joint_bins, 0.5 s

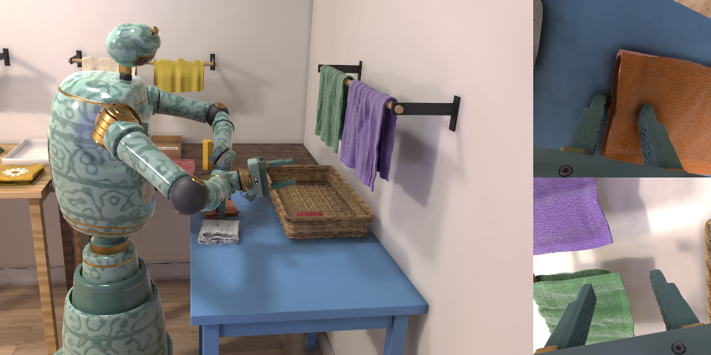R joints 71 52 -93 124 -14 -93 42, 565 -207 239, 99 -1 17, 17 1 -99, 55. L joints 87 12 -106 104 105 -97 132, 375 19 16, -2 9 -100, -12 99 10, 34. Torso joints 297. Base. Camera 253 -1606 715, 16 93 -33, 99 -16 4

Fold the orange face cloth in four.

128 128 128 128 128 128 128 128 128 130 127 131 128 128 129 51 128 128 128 128
